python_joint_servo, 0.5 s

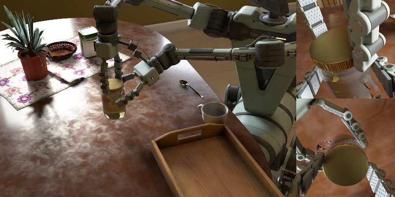R joints 134 56 -125 80 112 -97 106, 563 -403 134, 0 0 -100, 100 5 0, 74. L joints 102 -23 -102 75 -144 57 -89, 559 -400 80, 75 -52 -41, -57 -82 0, 79. Torso joints 192. Camera 1549 267 838, -74 -40 -55, -46 89 -3
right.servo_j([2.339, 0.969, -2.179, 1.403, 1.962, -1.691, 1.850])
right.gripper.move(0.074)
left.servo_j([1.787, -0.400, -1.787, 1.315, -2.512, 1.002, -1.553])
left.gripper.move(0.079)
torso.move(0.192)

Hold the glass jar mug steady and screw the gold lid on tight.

right.servo_j([2.342, 0.969, -2.186, 1.408, 1.961, -1.687, 2.038])
right.gripper.move(0.064)
left.servo_j([1.786, -0.410, -1.788, 1.306, -2.514, 1.021, -1.542])
left.gripper.move(0.069)
